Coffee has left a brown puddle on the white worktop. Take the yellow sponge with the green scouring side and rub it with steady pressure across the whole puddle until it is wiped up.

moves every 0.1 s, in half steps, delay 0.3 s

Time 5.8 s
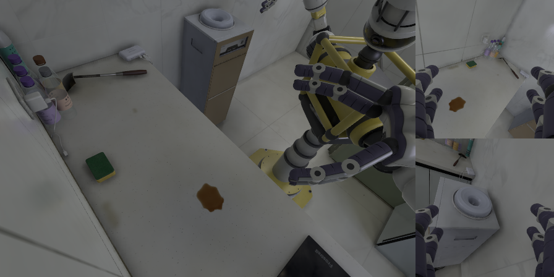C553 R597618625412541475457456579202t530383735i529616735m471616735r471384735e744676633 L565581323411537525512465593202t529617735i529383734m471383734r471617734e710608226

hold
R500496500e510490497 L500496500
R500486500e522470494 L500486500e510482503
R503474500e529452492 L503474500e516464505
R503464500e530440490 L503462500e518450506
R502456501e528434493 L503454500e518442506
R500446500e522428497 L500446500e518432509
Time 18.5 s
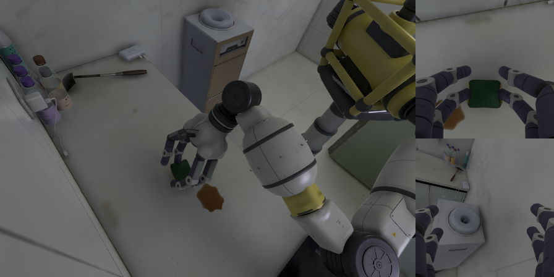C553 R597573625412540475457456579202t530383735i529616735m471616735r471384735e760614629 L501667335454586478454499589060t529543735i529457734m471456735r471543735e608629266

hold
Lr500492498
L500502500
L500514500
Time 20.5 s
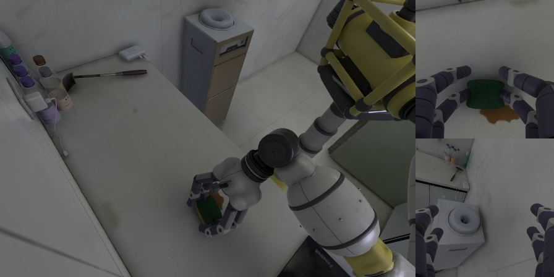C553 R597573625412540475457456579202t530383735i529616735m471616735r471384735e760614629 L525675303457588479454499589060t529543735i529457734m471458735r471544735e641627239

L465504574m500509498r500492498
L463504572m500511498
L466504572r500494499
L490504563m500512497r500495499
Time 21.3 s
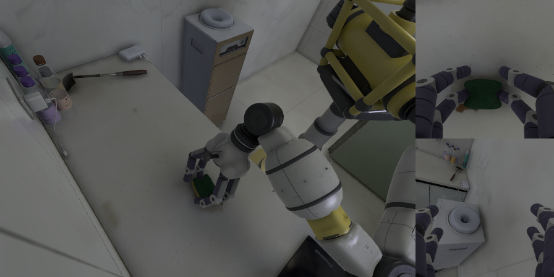C553 R597573625412541475457456579202t530383735i529616735m471616735r471384735e760614629 L520676326459589478454501589061t529543735i529457734m471455735r471540734e623632253

L539504427
L537504428m500508499
L538502433m500507499
L544502455500500497500m500506499r500490498
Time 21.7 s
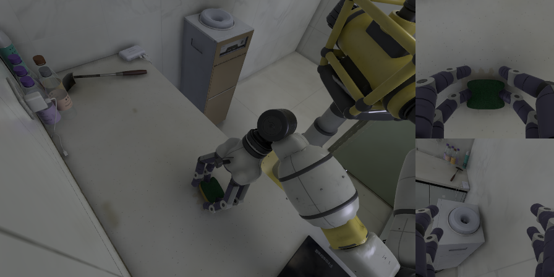C553 R597573625412540475457456579202t530383735i529616735m471616735r471384735e760614629 L528676319458588478454500589061t529543735i529457734m471460734r471545735e630631247

L546504489m500506499r500489498
L521504528m500505499
L494504555r500489498
L472504571m500506499r500490498
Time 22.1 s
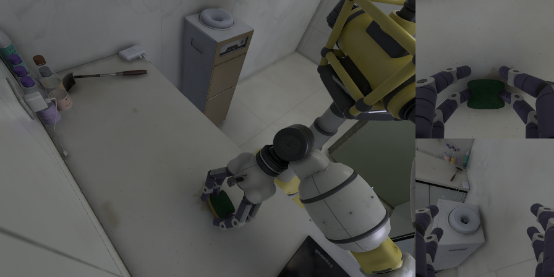C553 R597573625412540475457456579202t530383735i529616735m471616735r471384735e760614629 L536676309458588480454499589061t529543735i529457734m471460734r471545735e644628238

L463504572
L463504572
L463502572
L463502572500500503500m500510498r500493499e437498548
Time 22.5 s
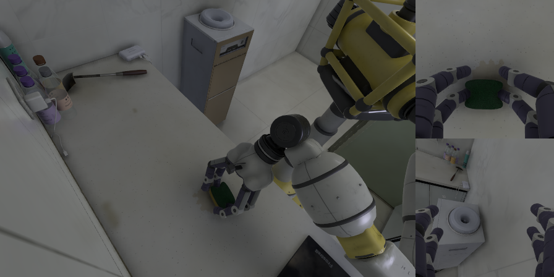C553 R597573625412541475457456579202t530383735i529616735m471616735r471384735e760614629 L535676319459589479454500589061t529543735i529457734m471456735r471542734e637630242

L464504571e440484543
L468502563m500511498r500494499e450490540
L476502549e463488530
L486502529m500512498e480484513
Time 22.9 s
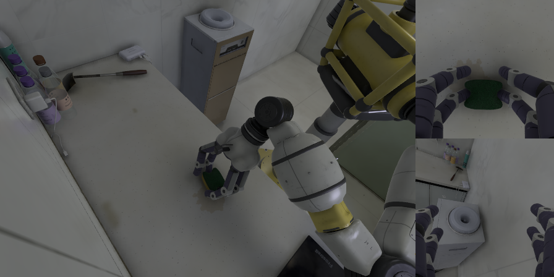C553 R597573625412541475457456579202t530383735i529616735m471616735r471384735e760614629 L527676334459589478454501589061t529543735i529457734m471455735r471541734e622632254

Lr500495500e497492500
Lm500512498
Lm500512498r500495499
L497502500r500495499
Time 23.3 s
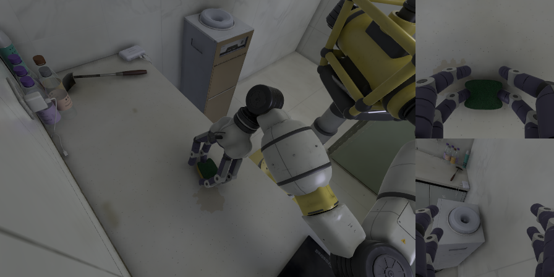C553 R597573625412541475457456579202t530383735i529616735m471616735r471384735e760614629 L523676342459588477454501589061t529543735i529457734m471456735r471541734e613629260

L487486500
L476466499
L456442499
L438430499499498502500r500493498
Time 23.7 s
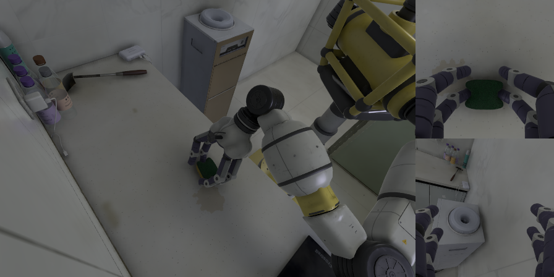C553 R597573625412540475457456579202t530383735i529616735m471616735r471384735e760614629 L523675342459588478454500589061t529543735i529457734m471457735r471543735e613629260

L414442498498496503500e458442529
L398470496499494504500e459444532
L388488493499494504500m500507498r500493498
L386498495499494504500r500492498
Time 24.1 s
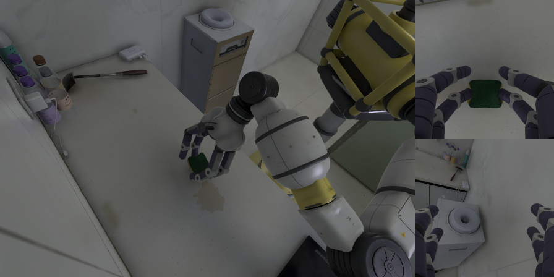C553 R597573625412541475457456579202t530383735i529616735m471616735r471384735e760614629 L512664342458588478453500589061t529543735i529457734m471460735r471544735e608624264

L389498495500492507500m500506498
L388498496498492509500m500505498
L388500496498492509500
L388500496497492510500m500504498
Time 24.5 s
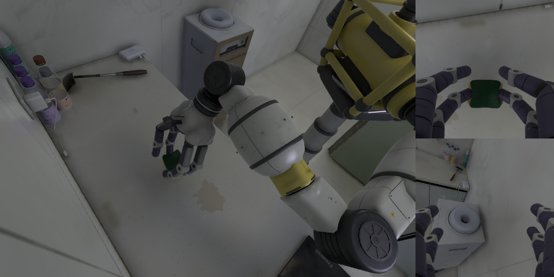C553 R597573625412541475457456579202t530383735i529616735m471616735r471384735e760614629 L489661341460588475449501586061t529543735i529457734m471460734r471543735e598615273

L386500495497494510500
L385500494497494510500
L386498495497494510500m500505499
L390500497496494509500
